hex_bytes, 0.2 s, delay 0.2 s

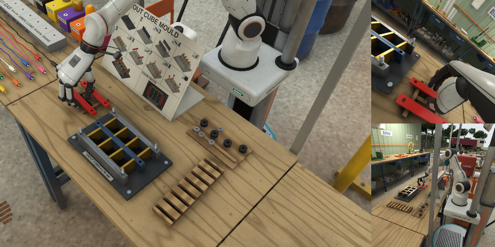R -318 982 917, 1 100 0, -72 1 -70, 30, tips 21 41 176, 33 92 178, 9 92 178, -14 57 94, -30 56 84. Base. Camera 1011, 6 77 64, 100 -7 0

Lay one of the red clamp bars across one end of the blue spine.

800805806800800800CF98018228048007C67F38007E57FA800800800800800800800800800
